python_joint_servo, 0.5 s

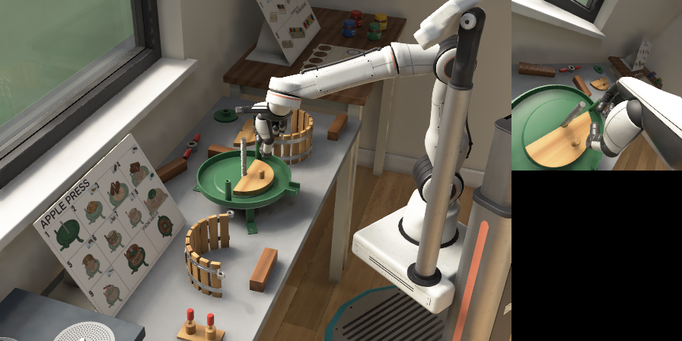R joints -54 -3 111 -65 81 72, 453 307 159, 5 1 -100, 90 -44 4, 13, tips 24 42 154, 25 91 157, 9 61 105, -14 57 93, -30 56 83. Torso joints 316. Base. Camera -811 1271 1148, 67 -50 -56, -60 -80 0
arm.servo_j([-0.939, -0.050, 1.933, -1.134, 1.412, 1.262])
arm.gripper.move(0.013)
arm.move_thumb(0.024, 0.042, 0.154)
arm.move_index(0.025, 0.091, 0.157)
arm.move_middle(0.009, 0.061, 0.105)
arm.move_ring(-0.014, 0.057, 0.093)
arm.move_little(-0.030, 0.056, 0.083)
torso.move(0.316)
base.move(0.000, 0.000, 0.000)

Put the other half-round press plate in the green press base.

arm.servo_j([-0.677, 0.173, 1.686, -1.151, 1.537, 1.262])
arm.move_little(-0.030, 0.055, 0.084)
